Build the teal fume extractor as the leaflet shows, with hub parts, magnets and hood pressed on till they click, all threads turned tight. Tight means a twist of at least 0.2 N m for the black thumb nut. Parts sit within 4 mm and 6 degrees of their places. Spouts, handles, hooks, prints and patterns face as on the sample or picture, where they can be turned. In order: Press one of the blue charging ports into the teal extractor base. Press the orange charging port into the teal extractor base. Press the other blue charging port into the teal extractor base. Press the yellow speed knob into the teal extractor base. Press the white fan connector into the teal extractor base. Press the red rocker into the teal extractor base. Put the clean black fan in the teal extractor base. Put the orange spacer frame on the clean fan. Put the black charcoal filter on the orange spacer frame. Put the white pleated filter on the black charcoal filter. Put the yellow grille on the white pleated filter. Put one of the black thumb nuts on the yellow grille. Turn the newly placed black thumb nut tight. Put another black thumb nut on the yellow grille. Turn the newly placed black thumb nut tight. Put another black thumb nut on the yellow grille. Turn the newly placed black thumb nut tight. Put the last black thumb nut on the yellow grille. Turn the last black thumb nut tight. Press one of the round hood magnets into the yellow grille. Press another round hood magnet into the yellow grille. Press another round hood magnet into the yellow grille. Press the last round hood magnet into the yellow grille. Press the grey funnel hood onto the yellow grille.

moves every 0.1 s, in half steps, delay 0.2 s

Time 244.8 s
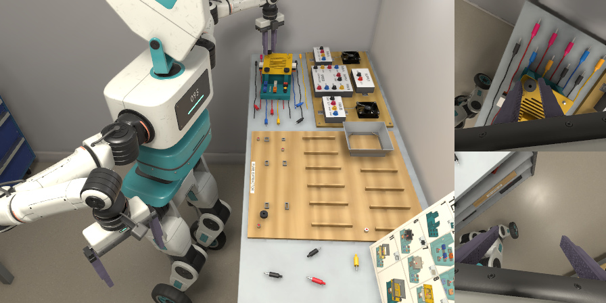C545 R435700356500600500427500432128e367661369 L536731648500600500580500559033e469665614

L500500500500388500500
L500500500500388500500e502504501
L500500500500390500500
L500500500500390500500
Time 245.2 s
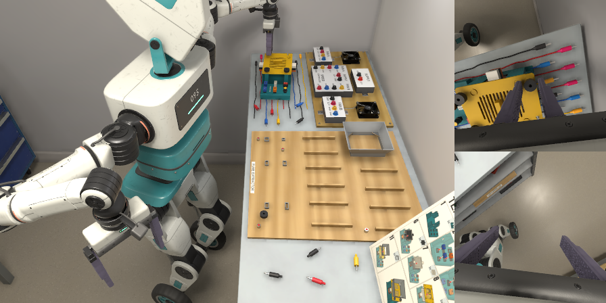C545 R435699356500600500427500432128e367661369 L536731648500600500510500600033e469664613

L500500500500390500500
L500500500500390500500
L500500500500390500500
L500500500500390500500e500504500
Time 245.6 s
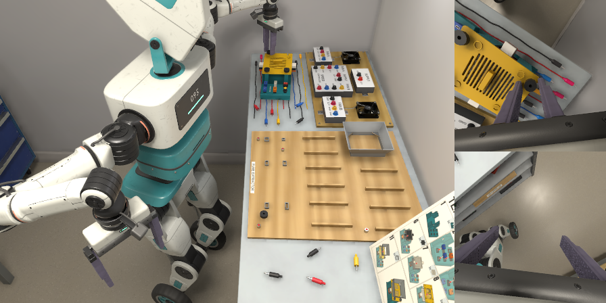C545 R435699356500600500427500432128e367661369 L536731648500600500433500574033e469664613

L500500500500390500500
L500500500500390500500
L500500500500390500500
L500500500500390500500
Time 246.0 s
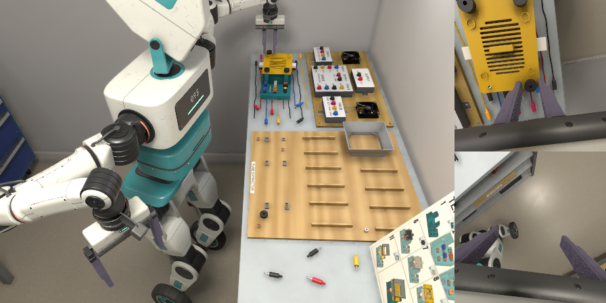C545 R435699356500600500427500432128e367661369 L536731648500600500400500501033e470664613

L500500500499390498500
L500500500499390498500e494504500
L498500501500388500485
L500500500500388500500
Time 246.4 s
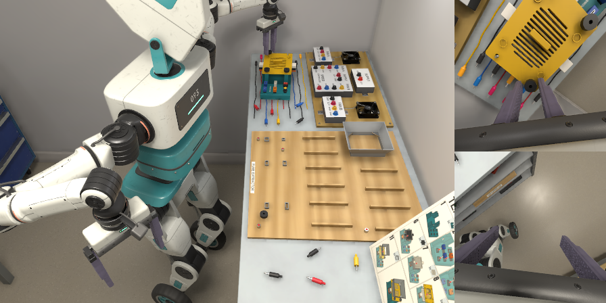C545 R435699356500600500427500432128e367661369 L536731648500600500432500427033e470663613

L502500499500398500500
L499500498500438500500
L500500500500488500500
L500500500500546500500
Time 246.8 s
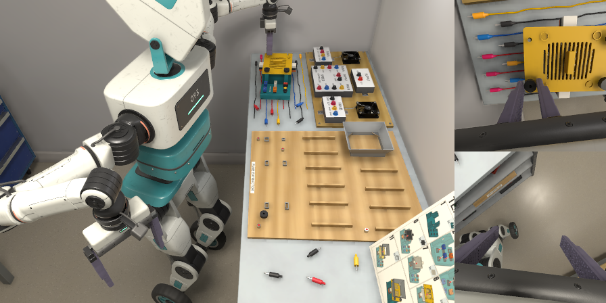C545 R435699356500600500427500432128e367661369 L536731648500600500506500400024e469663613

L500500500500590500492
L500500500500608500500
L500500500500610500500e502508501
L500500500500610500500
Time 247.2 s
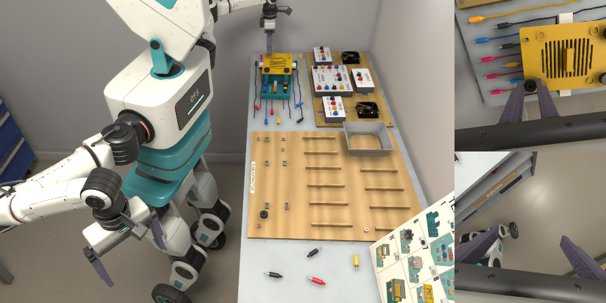C545 R435699356500600500427500432128e367661369 L536731648500600500481500402024e469662613

L500500500500610500500
L500500500500610500500
L500500500500610500500
L500500500500610500500
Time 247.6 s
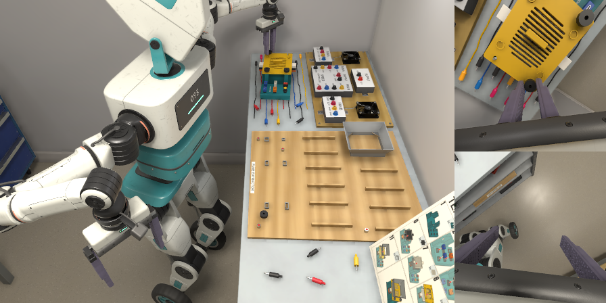C545 R435699356500600500427500432128e367661369 L536731648500600500415500448024e469663613

L500500500500610500500
L500500500500612500500e502508501
L500500500500612500500
L502500499500610500500
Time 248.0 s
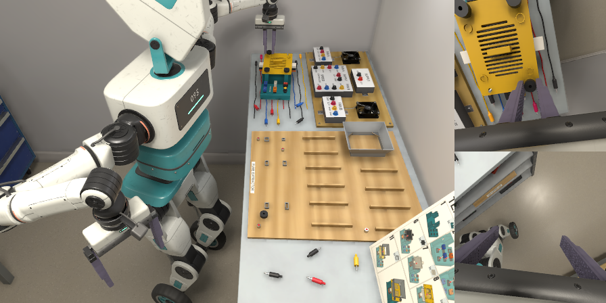C545 R435699356500600500427500432128e367661369 L536731648500600500404500527024e469663613

L502500499500610500500
L502500499500610500500
L502500499500610500500
L502500499500612500500
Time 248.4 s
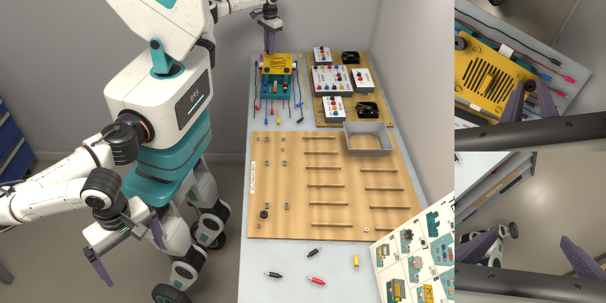C545 R435699356500600500427500432128e367661369 L536731648500600500456500590024e469664613

L502500499500612500500e500506500
L502500499500610500500
L502500499500610500500
L502500499500610500500
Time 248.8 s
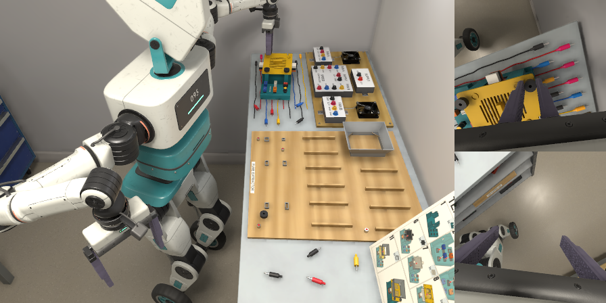C545 R435699356500600500427500432128e367661369 L536731648500600500537500593024e469664613

L502500499500610500500
L501500498498612501500
L501500498498612501500
L501500498500610500500e502506501
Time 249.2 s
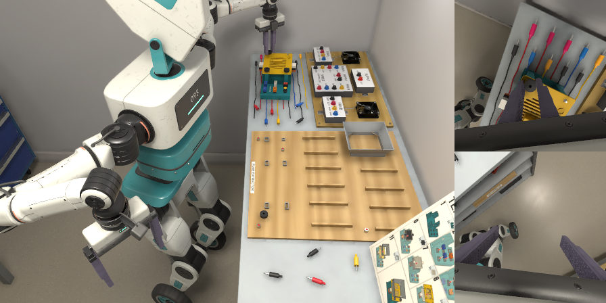C545 R435699356500600500427500432128e367661369 L536731648500600501593500536024e469664613

L501500498500610500510
L499500498500610500509
L499500498500604500500
L500500500500564500500
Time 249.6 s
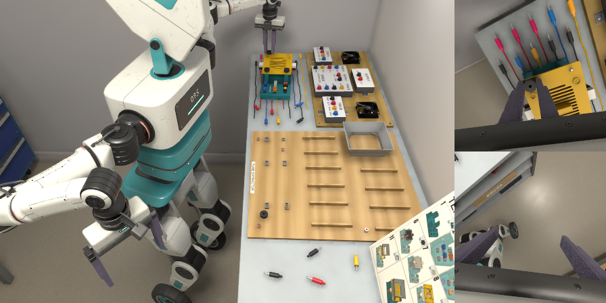C545 R435699356500600500427500432128e367661369 L536731648500600500589500455024e469665614

L501500502500522500500
hold
hold
hold
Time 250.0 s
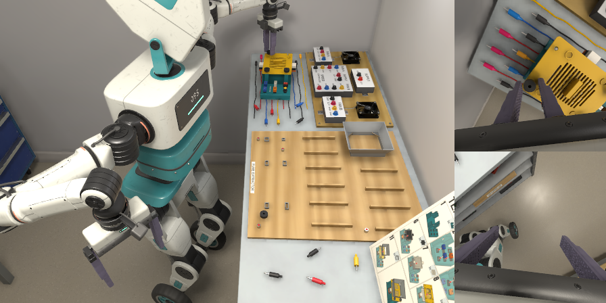C545 R435699356500600500427500432128e367661369 L536731648500600500557500418033e469665613

hold
L500500500500456500500
L500500500500412500500e502504501
L500500500500394500500
L499500498500392500500
L498500499500394500500
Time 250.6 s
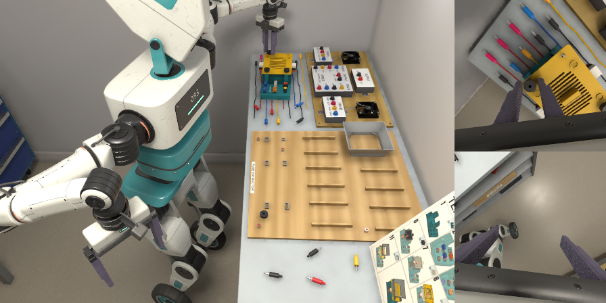C545 R435699356500600500427500432128e367661369 L536731648500600500580500440033e469665614

L500500500500394500500
L500500500500394500500
L500500500500394500500e500502500
L500500500500392500500
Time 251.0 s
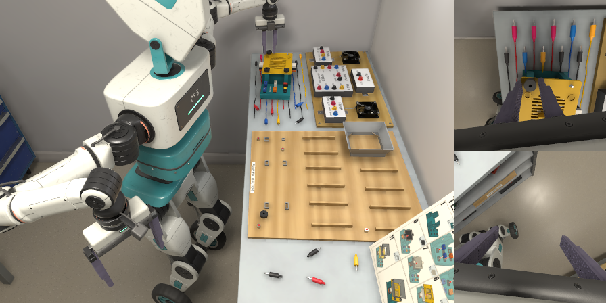C545 R435699356500600500427500432128e367661369 L536731648500600500599500516033e469664613

L500500500500392500500
L500500500500394500500
L500500500500394500500e500504500
L501500502500394500500
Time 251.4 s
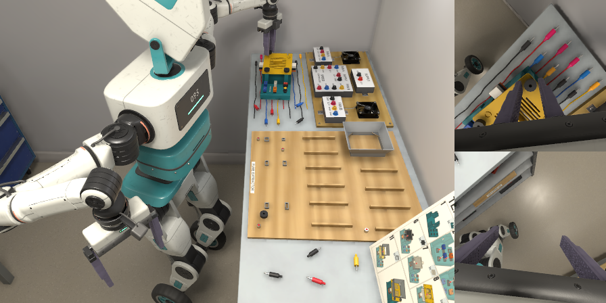C545 R435699356500600500427500432128e367661369 L536731648500600500556500583033e469664613

L500500500500394500500
L500500500500392500500
L500500500499392498500
L500500500499394498500
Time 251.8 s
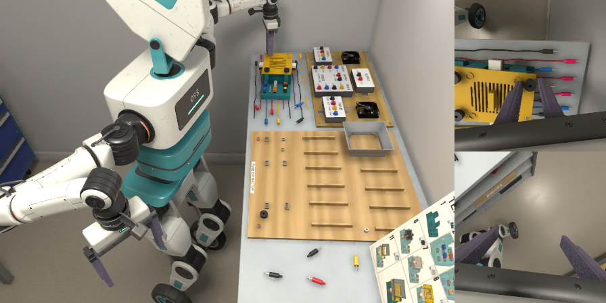C545 R435699356500600500427500432128e367661369 L536731648500600500480499598033e469664613

L500500500500394500500e500504500
L500500500498394501500
L500500500500394500483
L500500500500394500500
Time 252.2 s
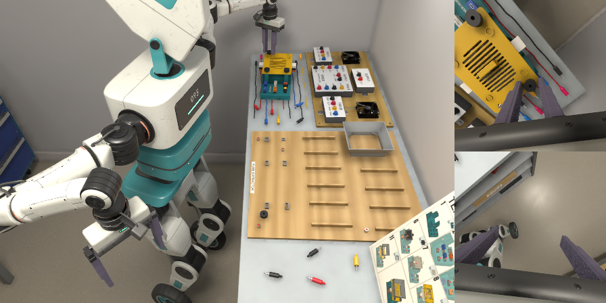C545 R435699356500600500427500432128e367661369 L536731648500600500415500553033e469664613

L500500500500400500500
L500500500500440500500
L500500500500488500500
L500500500500544500500
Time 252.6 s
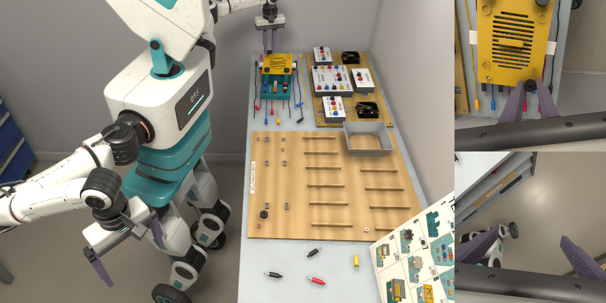C545 R435699356500600500427500432128e367661369 L536731648500600500402500478025e469663613

L500500500500586500500
L500500500500602500500e498510501
L500500500500604500500
L500500500500606500500
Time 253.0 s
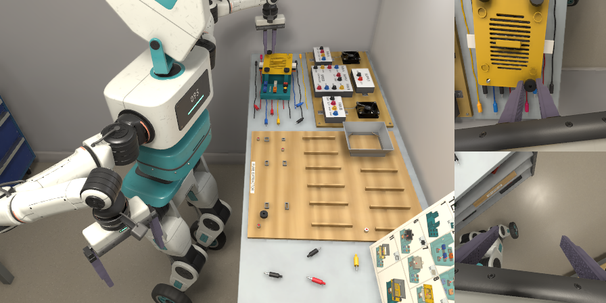C545 R435699356500600500427500432128e367661369 L536731648500600500400500503024e469663613

L500500500500606500500
L500500500500606500500
L500500500500606500500
L500500500500606500500
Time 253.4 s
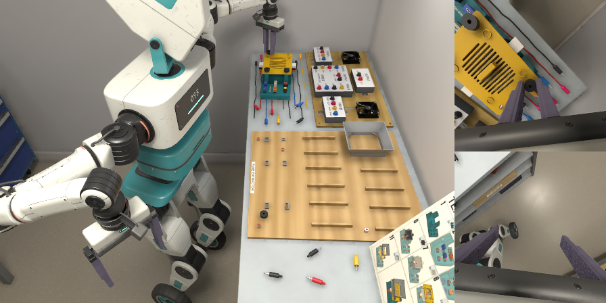C545 R435699356500600500427500432128e367661369 L536731648500600500432500573024e469664614

L502500499500606500500
L500500500500606500500
L500500500500606500500e502508501
L500500500500606500500
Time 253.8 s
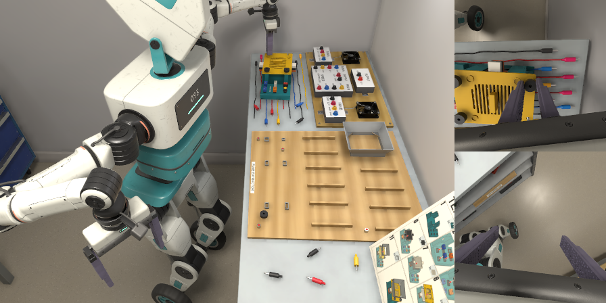C545 R435699356500600500427500432128e367661369 L536731648500600500504500600024e469664613

L502500499500606500500
L502500499500606500500
L500500500500606500500
L500500500500606500500
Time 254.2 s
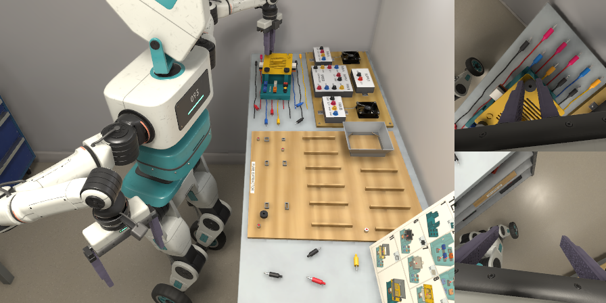C545 R435699356500600500427500432128e367661369 L536731648500600500575500567024e469665614

L500500500500598500500
L500500500500562500500
hold
hold
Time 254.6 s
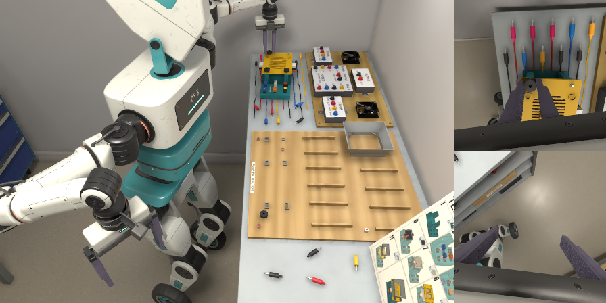C545 R435699356500600500427500432128e367661369 L536731648500600500600500495024e469664614

hold
L500500500500546500500
L500500500500582500500e500506500
L500500500500560500500
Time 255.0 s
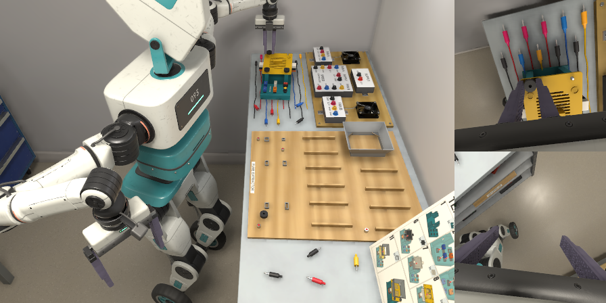C545 R435699356500600500427500432128e367661369 L536731648500600500599500486024e469664614

L500500500500524500500
hold
hold
L500500500500502500511
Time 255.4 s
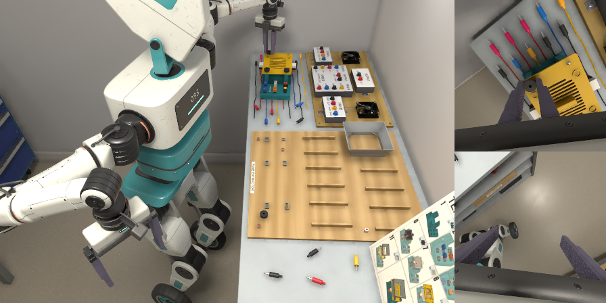C545 R435699356500600500427500432128e367661369 L536731648500600500586500449024e469665614

hold
hold
hold
hold
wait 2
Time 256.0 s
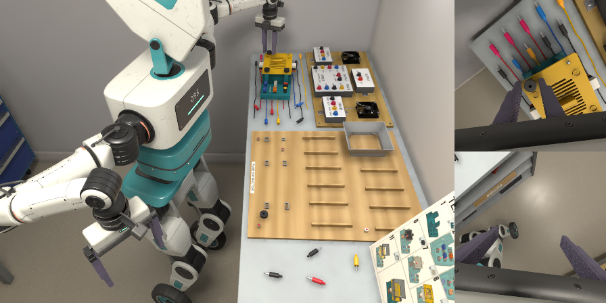C545 R435699356500600500427500432128e367661369 L536731648500600500586500448035e469665614

hold
L499486498
L500474494
L504466468500498500500
L507466436500496500505
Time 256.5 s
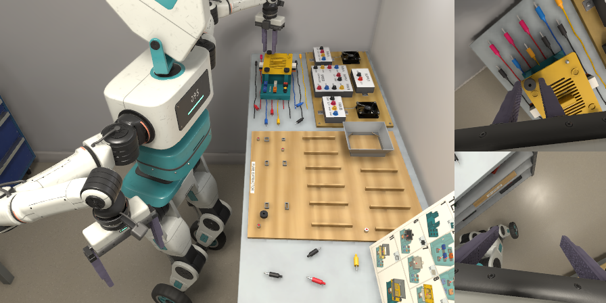C545 R435699356500600500427500432128e367661369 L536729648500600500585500448035e469665613

L508480411500494500500
L509496396501494502500
L509504390500494500500e490508501
L509506390498494501500
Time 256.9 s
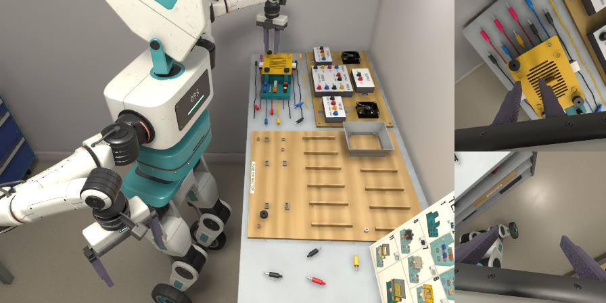C545 R435699356500600500427500432128e367661369 L537724633500600500587500451039e466663613

L506508388498492501500
L506508388498492501500
L505508389498494501500
L503508389498494501500e527508501
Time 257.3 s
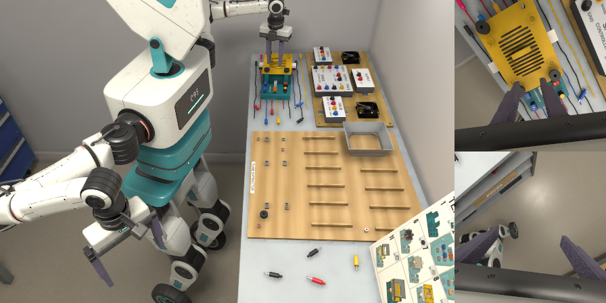C545 R435699356500600500427500432128e367660369 L539725609500600501590501456040e464664613

L503508389498494501500
L503508389498494501500
L498508388498492501500
L496508389498492501500
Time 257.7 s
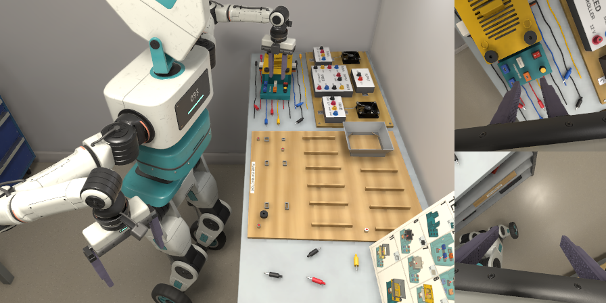C545 R435699356500600500427500432128e367661369 L540727584500600501591501460040e470665614

L496508389498494501500
L496508389498494501500
L494508390498492501500
L492510390498492501500
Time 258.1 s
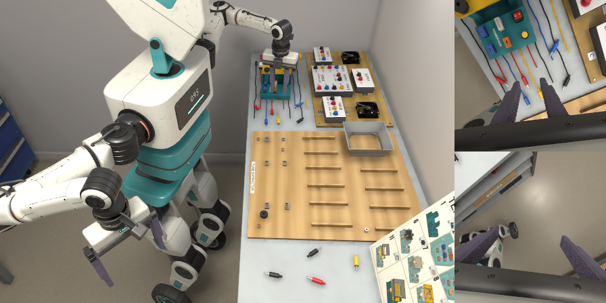C545 R435699356500600500427500432128e367661369 L539729560500600501593501464040e483664612

L492508390498492499500
L491508391498494499500
L489508391498494501500
L489508391498492501500e598512425
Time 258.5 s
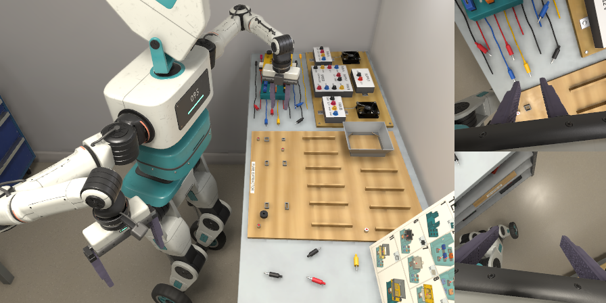C545 R435699356500600500427500432128e367661369 L537730536500600501595500469040e503667605

L489508391498492501500e591508417
L486508390500494500500e587510408
L484508390500494500500e578508400
L482508391498492501500e564510395
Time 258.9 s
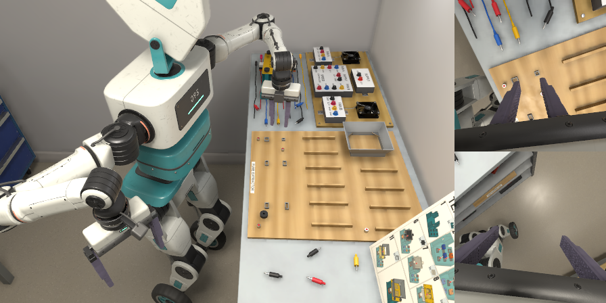C545 R435700356500600500427500432128e367661369 L535732512500600501597500474040e525670589

L480506391498492501500e554512394
L478508392498494501500e543510386
L478510392498494499500e533508385
L478508392498494499500e522506386
